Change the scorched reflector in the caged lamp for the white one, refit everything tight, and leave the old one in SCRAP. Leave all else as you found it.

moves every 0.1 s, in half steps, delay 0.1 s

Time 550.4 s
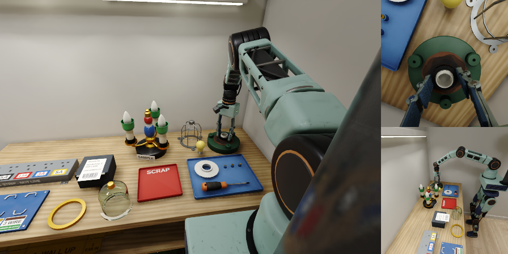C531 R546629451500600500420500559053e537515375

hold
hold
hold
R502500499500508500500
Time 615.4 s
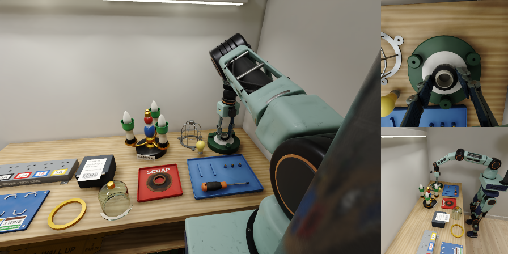C531 R546629451500600500596500529053e526520375

R501500502500614500500
R503500501500612500500
R502502499502612499500e481510498
R502502499502614499500
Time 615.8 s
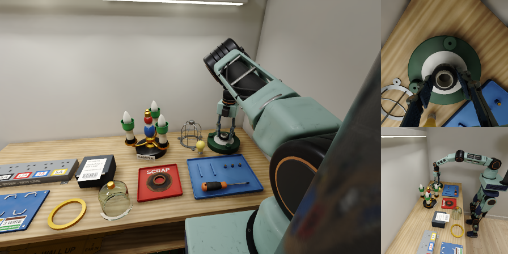C531 R546629451500600500584500446053e523523375

R502502499500612500500
R502502499501612502500e486514498
R502502499500612500500
R500502500500612500500
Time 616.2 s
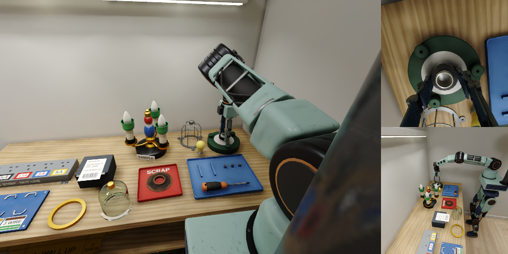C531 R547629451500600500515500401053e520526374

R500502500502614499500
R500502500500606500500
R500502500500566500500
Re492506497
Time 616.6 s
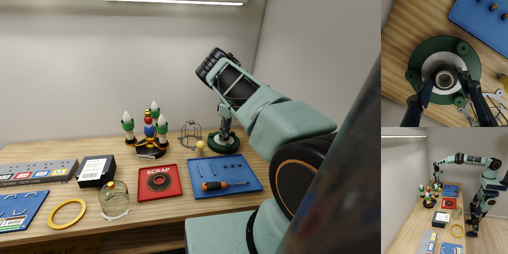C531 R547629451500600500438500421053e518528374

R500500500500504500500
hold
hold
R500500500500500500512
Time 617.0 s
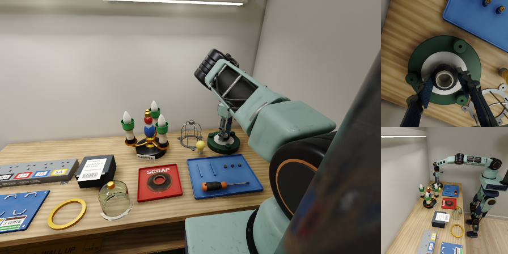C531 R547629451500600500437500422053e517529374

hold
hold
R500500500
R500500500500492500500
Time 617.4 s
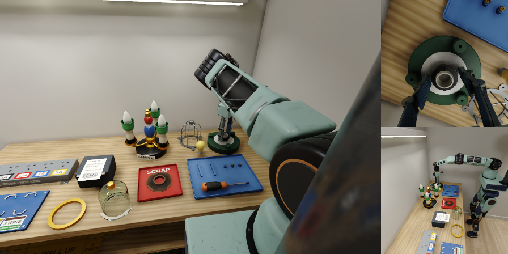C531 R547629451500600500437500422066e517529374

R500500500500452500500
R500500500502410499500
R500500500502392499500
R502500499499388498500e510492502
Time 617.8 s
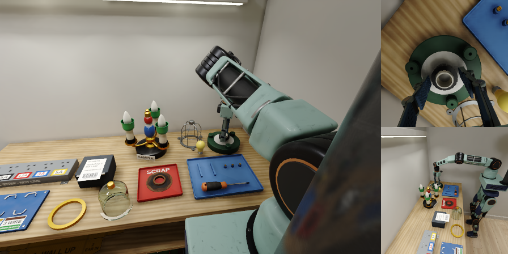C531 R546629451500600501477501403065e518527374

R503500501499386498500
R499500503500384500500
R498498501500386500500e511492504
R500500500500386500500
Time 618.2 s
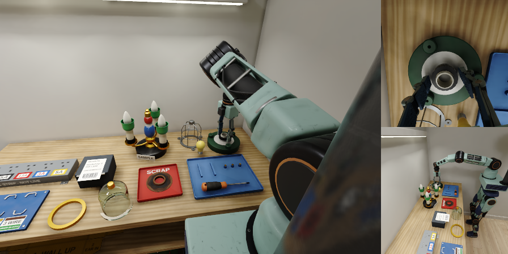C531 R547629451500600500568500427065e521524374

R500500500500388500500
R500500500499388498500
R500500500499388498500
R498500501500388500500e514492502
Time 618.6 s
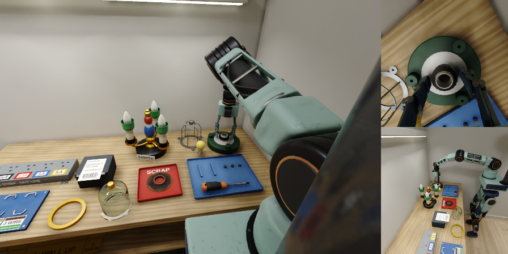C531 R546630451500600500600500503065e525521375

R500498500500388500500
R500500500500388500500
R500500500500386500500
R500500500500386500500
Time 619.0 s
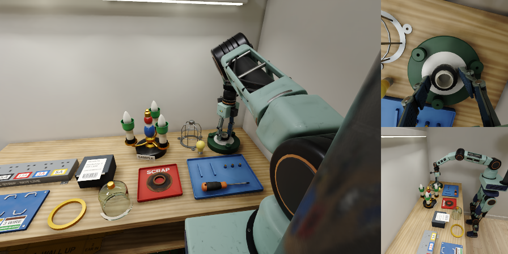C531 R546629451500600500563500577065e529519375

R499500498499388498500e513492500
R499500498499388498500
R497500499500388500500
R500500500500388500500
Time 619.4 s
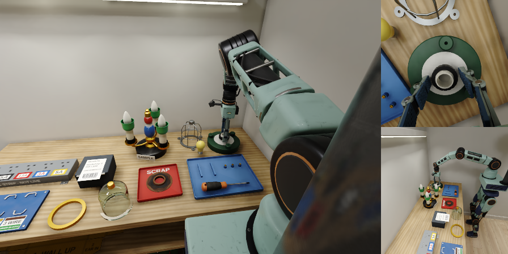C531 R546629451500600500493500600065e531517375

R502500499500388500500e515494500
R500500500500394500483
R500500500500434500500
hold
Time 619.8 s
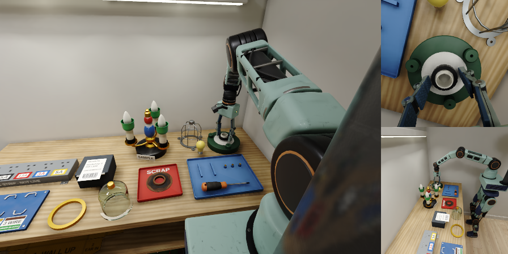C531 R546629451500600500423500564058e536515375

R500500500500498500500
hold
hold
R500500500500508500494
R500500500500548500500
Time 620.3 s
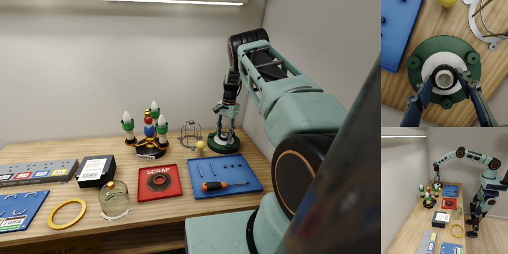C531 R546629451500600500423500563053e536515375

R500500500500592500500
R498500501500610500500
R498500501500614500500
R498500501500614500500e475510498
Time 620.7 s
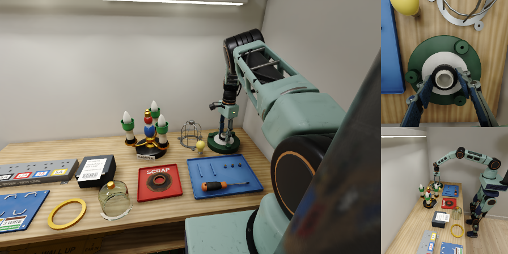C531 R546629451500600500469500595053e533516375

R500500500500614500500
R501500502500614500500
R501500502500614500500
R501500502500614500500e479514498
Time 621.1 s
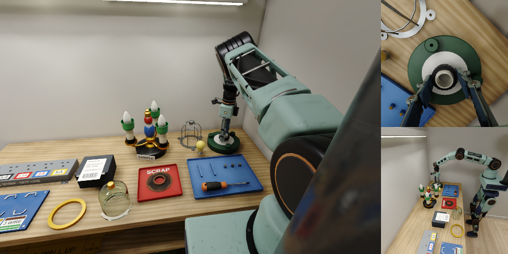C531 R546629451500600500552500585053e529519375

R501500502500616500500
R501500502502616499500
R501500502502614499500
R501500502500612500500e481516498
